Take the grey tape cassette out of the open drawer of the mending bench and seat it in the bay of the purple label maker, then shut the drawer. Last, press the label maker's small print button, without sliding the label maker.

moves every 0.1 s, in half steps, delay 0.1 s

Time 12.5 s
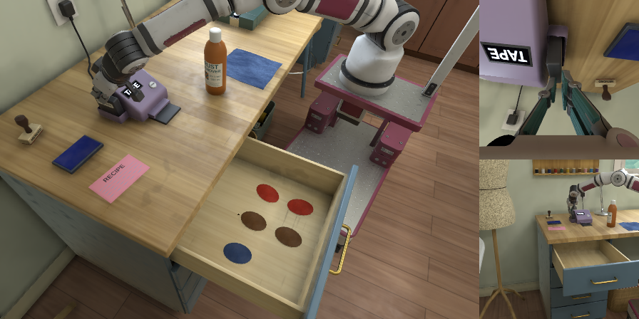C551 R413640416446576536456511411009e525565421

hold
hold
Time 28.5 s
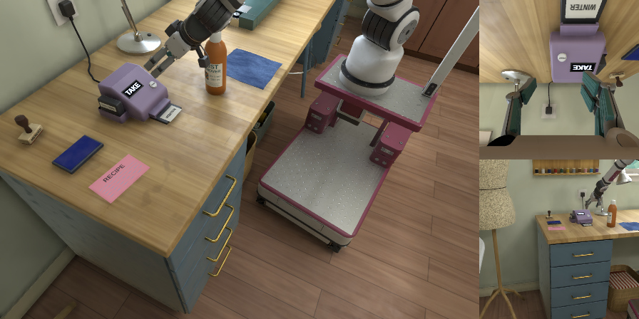C551 R453626437439573530456500410080e557523422

hold
hold
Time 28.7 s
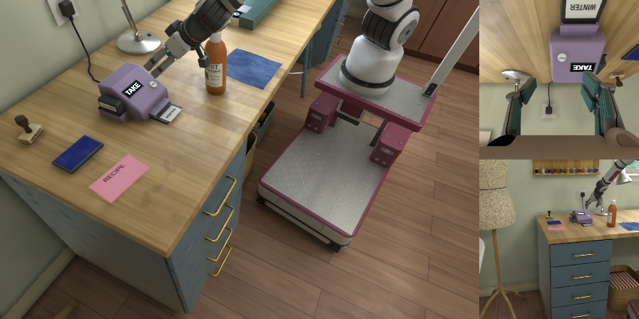C551 R453626437439573530456500410080e557523422

done
